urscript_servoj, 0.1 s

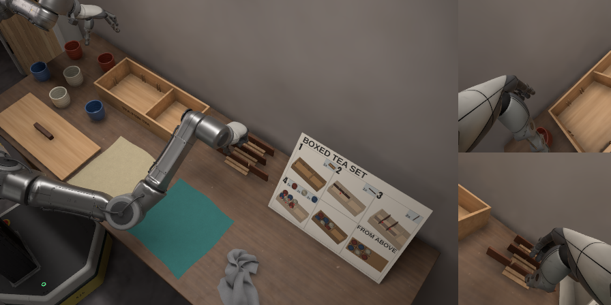R joints 51 67 -16 77 72 -82 -1, 718 -561 129, 0 0 -100, 98 18 0, 36, tips 14 25 134, 26 76 135, 7 77 136, -11 43 72. L joints 94 51 -58 113 72 -98 79, 640 79 251, 0 0 -100, -100 0 0, 104, tips 9 10 133, 25 -112 135, 6 -113 135, -11 -113 131. Torso joints 535. Base. Camera 181 -1182 1300, 36 43 -83, 75 -66 -2
servoj([0.8946, 1.1690, -0.2831, 1.3375, 1.2505, -1.4247, -0.0112]) # right
rq_move(167) # right
set_thumb([0.014, 0.025, 0.134]) # right
set_index([0.026, 0.076, 0.135]) # right
set_middle([0.007, 0.077, 0.136]) # right
set_ring([-0.011, 0.043, 0.072]) # right
servoj([1.6366, 0.8863, -1.0113, 1.9795, 1.2599, -1.7024, 1.3856]) # left
rq_move(0) # left
set_thumb([0.009, 0.010, 0.133]) # left
set_index([0.025, -0.112, 0.135]) # left
set_middle([0.006, -0.113, 0.135]) # left
set_ring([-0.011, -0.113, 0.131]) # left
set_torso([0.535])
set_base([0.000, 0.000, 0.0000])

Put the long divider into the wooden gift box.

servoj([0.8913, 1.1468, -0.2953, 1.3046, 1.2354, -1.3965, -0.0315]) # right
set_thumb([0.014, 0.025, 0.135]) # right
set_index([0.026, 0.077, 0.135]) # right
set_ring([-0.011, 0.044, 0.071]) # right
